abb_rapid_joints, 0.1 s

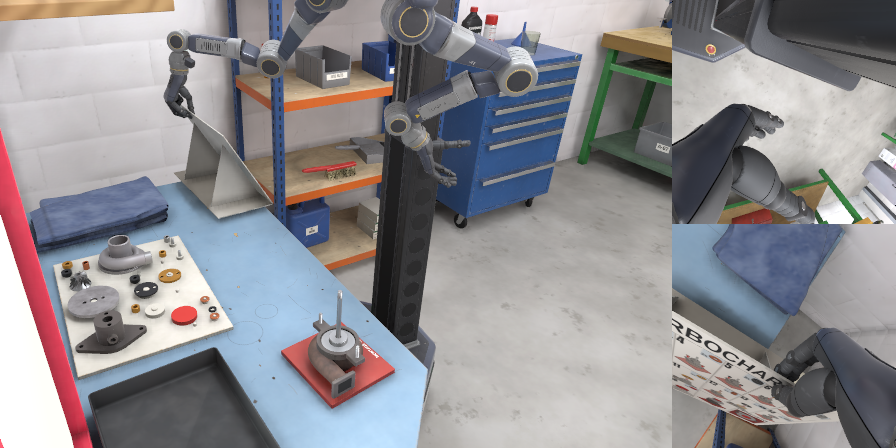R joints 58 46 -33 54 28 -89 -37, 436 -523 249, -48 -4 -87, 87 8 -49, 0, tips 15 40 124, 24 51 126, 6 52 125, -10 43 56, -22 42 51. L joints -17 -63 -17 120 0 -103 0, -148 185 270, -91 39 -14, -2 29 96, 96, tips 15 12 123, 21 -106 124, 4 -106 125, -13 -107 122, -28 -104 102. Torso joints 796. Base. Camera 786 1285 869, -39 -77 -50, -90 44 3
T_ROB_R: MoveAbsJ [57.7,46.2,-32.7,54.0,27.9,-88.6,-36.8], vmax, fine, tool0;
T_ROB_R: g_MoveTo 0.0;
T_ROB_R: Set_thumb [15.2,40.1,123.8];
T_ROB_R: Set_index [24.2,51.0,125.6];
T_ROB_R: Set_middle [6.0,52.3,124.6];
T_ROB_R: Set_ring [-10.0,43.0,55.5];
T_ROB_R: Set_little [-22.0,42.2,50.8];
T_ROB_L: MoveAbsJ [-17.1,-62.6,-17.2,119.7,-0.5,-102.9,0.2], vmax, fine, tool0;
T_ROB_L: g_MoveTo 96.0;
T_ROB_L: Set_thumb [15.1,12.0,123.1];
T_ROB_L: Set_index [21.1,-105.7,124.2];
T_ROB_L: Set_middle [4.0,-106.2,125.3];
T_ROB_L: Set_ring [-12.5,-106.9,121.5];
T_ROB_L: Set_little [-28.1,-104.4,102.2];
Set_torso [796.1];
Set_base [0.0,0.0,0.0];

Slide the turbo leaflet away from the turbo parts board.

T_ROB_R: MoveAbsJ [57.5,45.9,-32.8,54.4,27.7,-88.5,-36.5], vmax, fine, tool0;
T_ROB_R: Set_thumb [21.2,75.1,104.8];
T_ROB_R: Set_index [17.4,28.0,113.6];
T_ROB_R: Set_middle [4.9,38.2,116.5];
T_ROB_R: Set_ring [-10.1,43.2,55.2];
T_ROB_R: Set_little [-21.6,42.2,50.8];
T_ROB_L: MoveAbsJ [-17.1,-62.6,-17.2,119.7,-0.5,-103.0,0.3], vmax, fine, tool0;
Set_base [0.1,0.0,0.0];
